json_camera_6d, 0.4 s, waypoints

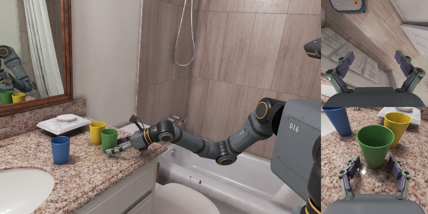R -192 163 993, -92 31 24, 15 -28 95, 81. L 188 274 323, -8 95 30, 20 31 -93, 106. Camera 484, 8 -95 -29
{"right": {"position": [-0.192, 0.163, 0.993], "rotation": [-0.360, -0.908, -0.216, 0.148, -0.284, 0.947], "gripper": 0.081}, "left": {"position": [0.188, 0.274, 0.323], "rotation": [0.976, 0.016, 0.217, 0.202, 0.306, -0.930], "gripper": 0.106}}

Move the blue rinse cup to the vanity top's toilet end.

{"right": {"position": [-0.163, 0.140, 0.982], "rotation": [-0.361, -0.907, -0.216, 0.149, -0.285, 0.947], "gripper": 0.081}, "left": {"position": [0.188, 0.274, 0.323], "rotation": [0.976, 0.016, 0.218, 0.202, 0.307, -0.930], "gripper": 0.106}}
